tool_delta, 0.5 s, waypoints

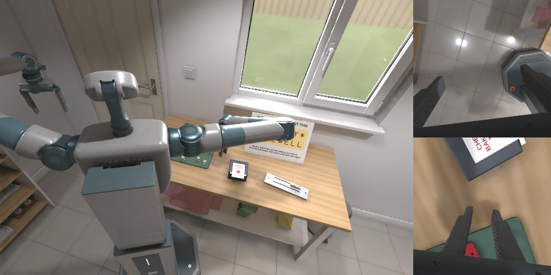R 145 992 937, 1 100 0, -74 0 -67, 32. L -783 655 894, 0 100 0, 98 0 18, 128. Base. Camera 1112, 3 67 74, 100 -4 0

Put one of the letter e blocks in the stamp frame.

R310597519499499520500 L500499500500500500500 B500500500
